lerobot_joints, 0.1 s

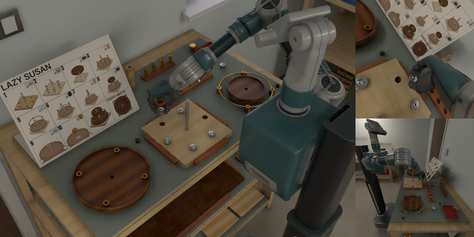R joints 107 27 -121 111 -124 45 -106, 529 35 74, 1 0 -100, 88 47 1, 19, tips 15 28 124, 24 62 126, 6 63 125, -10 42 56, -22 42 51. Torso joints 648. Base. Camera -296 688 1066, 53 -47 -70, -67 -74 0
{"j1.pos": 106.9, "j2.pos": 27.0, "j3.pos": -120.8, "j4.pos": 110.6, "j5.pos": -123.8, "j6.pos": 45.4, "j7.pos": -105.7, "grip.pos": 20, "thumb_x.pos": 15.4, "thumb_y.pos": 28.2, "thumb_z.pos": 124.1, "index_x.pos": 24.1, "index_y.pos": 61.7, "index_z.pos": 125.6, "middle_x.pos": 6.2, "middle_y.pos": 63.0, "middle_z.pos": 125.4, "ring_x.pos": -10.4, "ring_y.pos": 42.4, "ring_z.pos": 56.0, "little_x.pos": -21.8, "little_y.pos": 41.7, "little_z.pos": 50.9, "t1.pos": 647.7, "forward.pos": 0.0, "left.pos": 0.0, "turn_left.pos": 0.0}

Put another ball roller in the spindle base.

{"j1.pos": 107.3, "j2.pos": 27.2, "j3.pos": -121.2, "j4.pos": 111.9, "j5.pos": -122.6, "j6.pos": 40.1, "j7.pos": -112.9, "grip.pos": 4, "thumb_x.pos": 16.5, "thumb_y.pos": 45.0, "thumb_z.pos": 119.3, "index_x.pos": 22.6, "index_y.pos": 53.8, "index_z.pos": 123.3, "middle_x.pos": 5.9, "middle_y.pos": 54.8, "middle_z.pos": 122.2, "ring_x.pos": -10.6, "ring_y.pos": 42.8, "ring_z.pos": 55.8, "little_x.pos": -21.2, "little_y.pos": 41.5, "little_z.pos": 51.0, "t1.pos": 647.8, "forward.pos": 0.0, "left.pos": 0.0, "turn_left.pos": 0.0}
